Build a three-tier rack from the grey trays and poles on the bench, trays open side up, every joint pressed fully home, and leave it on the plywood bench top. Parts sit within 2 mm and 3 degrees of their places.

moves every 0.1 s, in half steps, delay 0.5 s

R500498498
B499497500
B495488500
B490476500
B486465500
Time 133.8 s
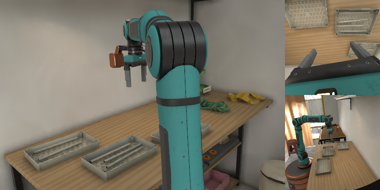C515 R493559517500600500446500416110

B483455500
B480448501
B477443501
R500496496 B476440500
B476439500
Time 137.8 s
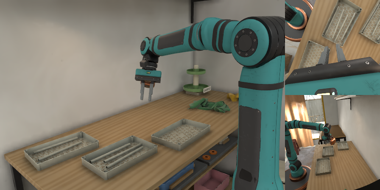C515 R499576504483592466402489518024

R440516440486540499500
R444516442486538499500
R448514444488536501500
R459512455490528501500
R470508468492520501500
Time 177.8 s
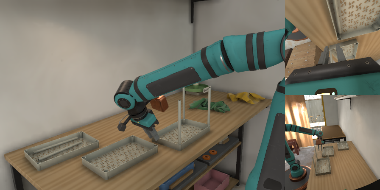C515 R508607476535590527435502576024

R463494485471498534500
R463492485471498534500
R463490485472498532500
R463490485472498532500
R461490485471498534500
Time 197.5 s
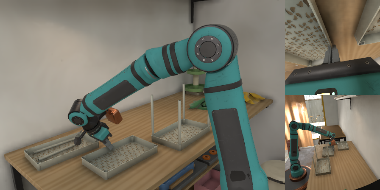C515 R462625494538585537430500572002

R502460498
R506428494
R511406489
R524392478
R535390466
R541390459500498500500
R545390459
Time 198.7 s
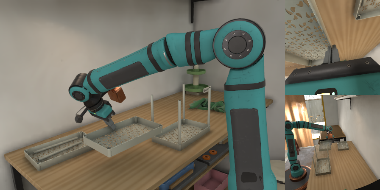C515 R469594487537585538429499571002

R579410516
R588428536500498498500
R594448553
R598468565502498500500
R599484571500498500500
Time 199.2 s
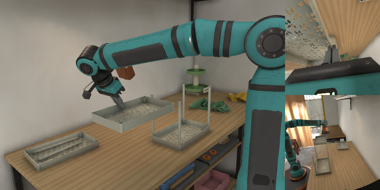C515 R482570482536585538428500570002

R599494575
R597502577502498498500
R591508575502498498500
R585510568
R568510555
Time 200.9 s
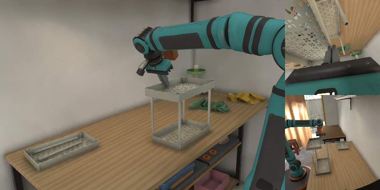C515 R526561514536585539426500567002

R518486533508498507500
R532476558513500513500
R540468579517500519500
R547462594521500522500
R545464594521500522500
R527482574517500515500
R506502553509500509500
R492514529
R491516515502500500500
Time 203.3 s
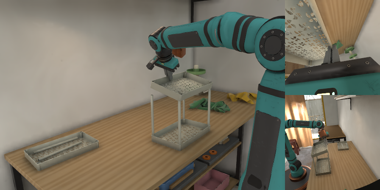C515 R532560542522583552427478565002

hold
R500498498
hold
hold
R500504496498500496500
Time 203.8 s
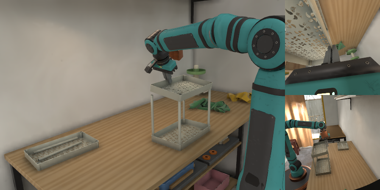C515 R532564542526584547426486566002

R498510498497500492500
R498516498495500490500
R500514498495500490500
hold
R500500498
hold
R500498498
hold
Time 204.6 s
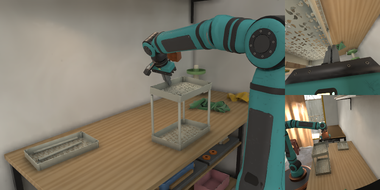C515 R531567542531584545426492566002

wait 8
R500498498498500498500
R500500498
R500504498
R500504498
hold
hold
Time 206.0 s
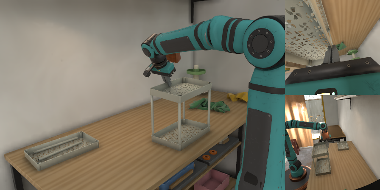C515 R531567542532584545426493566002

hold
R502498496
R502498496498500498500
R502498496
R502500498498500498500
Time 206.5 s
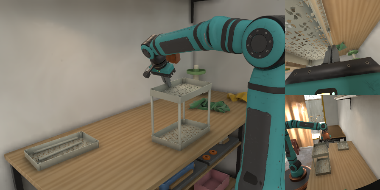C515 R531569543532584544426494566002

R502502498498500500500
R500502498496500500500
hold
hold
hold
hold
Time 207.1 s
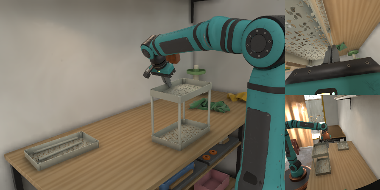C515 R532569542533584543425495567002

R502502498498500498500
R500508498496500498500
R500512498496502496500
R500510498496502496500
R500508498
R500506498
hold
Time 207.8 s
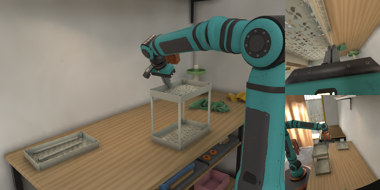C515 R531570542534585541425497567002

hold
R502504498
hold
R502500498
R500500500500500500524
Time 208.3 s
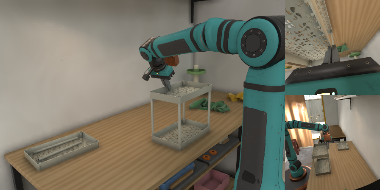C515 R531572543536585539426500567002

hold
R500498498
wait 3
R498480494
R491460487
R474438478498500502500
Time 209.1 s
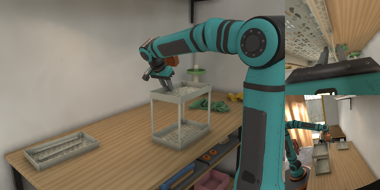C515 R531573543536585539426500567026

R450430470494500506497
R421448462487500513500
R395476456480502521500
R379500453476504522500
R373510453474504524500
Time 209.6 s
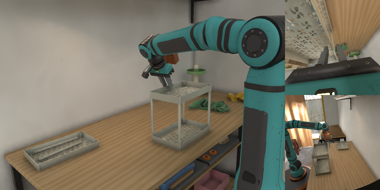C515 R529567541536585539426500567026

R373516451476502524500
R375520451476502524500
R375522451476502524500
R375528453474504526500
R375530453476504526500
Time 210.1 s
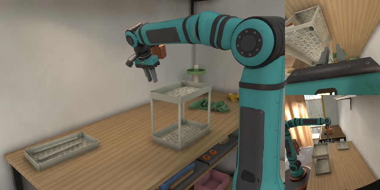C515 R509561533525593527427500568023

R377532453476504524500
R377532453476502524500
R377534455476502524500
R377534453476504526500
R377534453476504524500
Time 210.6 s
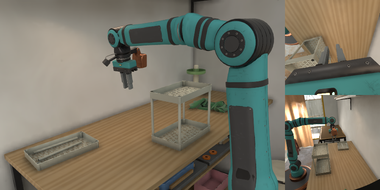C515 R477567521506600507429499570023

R379534453476504524500
R377534455476502524500
R379532455476504526500
R379530455476504526500
R383528455478504524500
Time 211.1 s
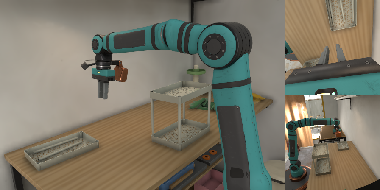C515 R449575511488599489431499572023

R389524460478502522500
R408520467483502519500
R435512477487502513500
R465506485493502510500
hold
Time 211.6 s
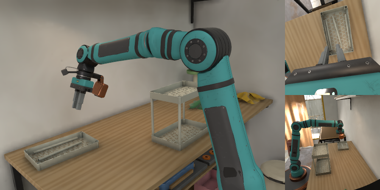C515 R421582500470591472432500574023

hold
hold
hold
hold
hold
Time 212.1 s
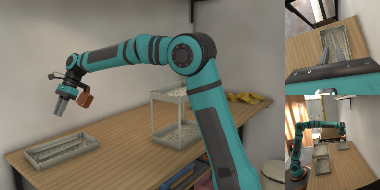C515 R407585495461585465433500574023

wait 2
R496514494500498498500
R493532489502498496500
R483562483504494496500
R480580476506492494500
R474598472506490494500
R472606470507490492500
R474606472506490494500
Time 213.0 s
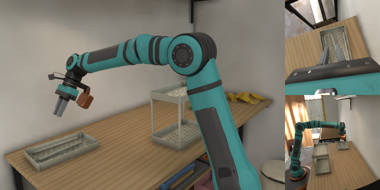C515 R406587495461585464433500574023

R478600474506492494500
R487582483504494496500
R495564492
R500544498
R502532500
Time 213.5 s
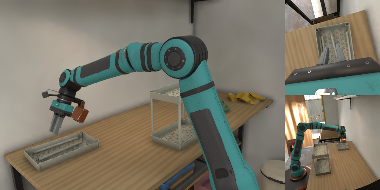C515 R401608490468588466428501569023

R502520500
hold
hold
R502496498502500500477
hold
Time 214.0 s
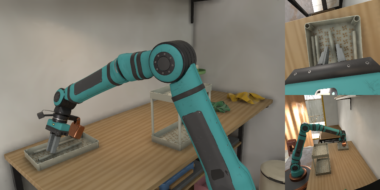C515 R398625487471590467425501567023

hold
hold
hold
hold
hold
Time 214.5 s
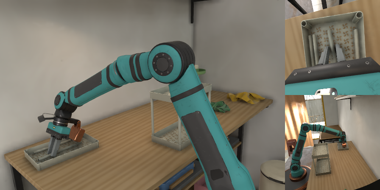C515 R398627487471590467425500567011

hold
R502496500
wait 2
R500478500
R502456500
R512424503
R528406506502500496500
R559406516509502491500
R588422524513502485500
R610436530515502483500
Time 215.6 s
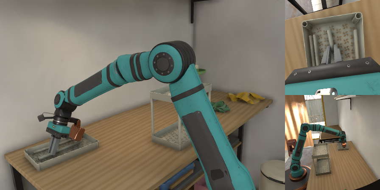C515 R398624487471590467425500567011

R618440533515502481500
R618440531517502481500
R618438531517502481500
R618436531517502481500
R616434532517502481500
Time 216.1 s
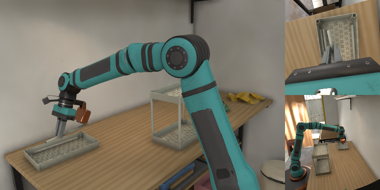C515 R412605491477594474426501568011

R616432532517502481500
R614430530517502481500
R614430530517504481500
R614430530515504481500
R614430530515502481500
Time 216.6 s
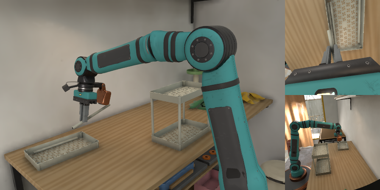C515 R439591499490599487428502569011

R614428530515502481500
R614428530517502481500
R616430530517502481500
R616432530517502481500
R618434531517502481500
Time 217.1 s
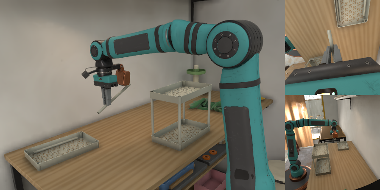C515 R465575506504600500430503571011

R618434533518502479500
R620438533518502479500
R620442533518504479500
R622444531518504479500
R626448531520502479500
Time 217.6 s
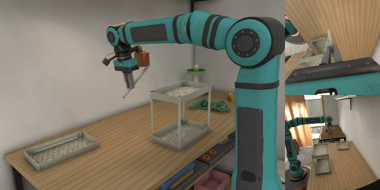C515 R492560513517598512432503573011

R628454533520502479500
R630462533520502479500
R630466533520504479500
R630476533520502477500
R632484534520502477500
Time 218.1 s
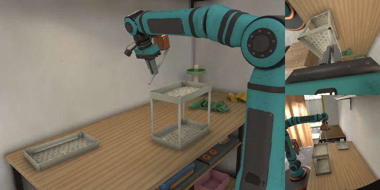C515 R519546521532591525434503575011

R632496534520502477500
R632504534520504479500
R624516533520502479500
R614526530517502481500
R592534527513502485500
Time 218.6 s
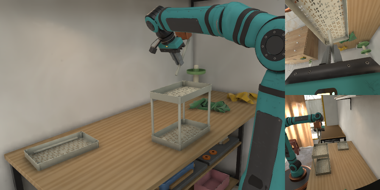C515 R546540528545582535436502577011

R570540525509502491500
R546542523
R531538518
R517524509
hold
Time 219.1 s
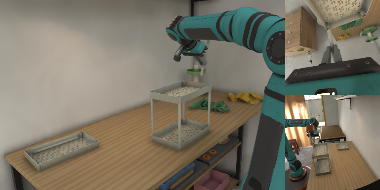C515 R576544537558568545438501579011

hold
hold
hold
hold
hold
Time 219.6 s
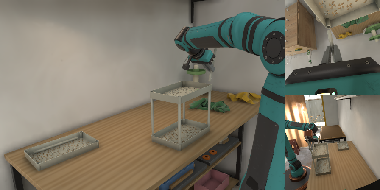C515 R583551541560566546438500579011

R500498496
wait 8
R500508496
R498516498
R500516500
R504510502502500500500
R506504502502500498500
R506502500504500496500
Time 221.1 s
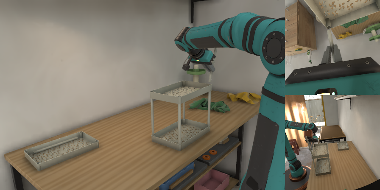C515 R583552540559566546438500579011

R500502496509498491500
R495502492513498483500
R489502489518500477500
R487502489518500477500
R493500491513500485500
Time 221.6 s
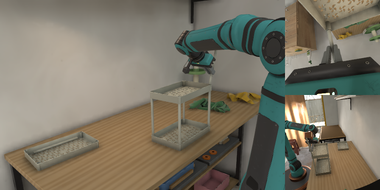C515 R583555541560565547438500579011

hold
hold
hold
R498504496502500496500
R498510496504500494500
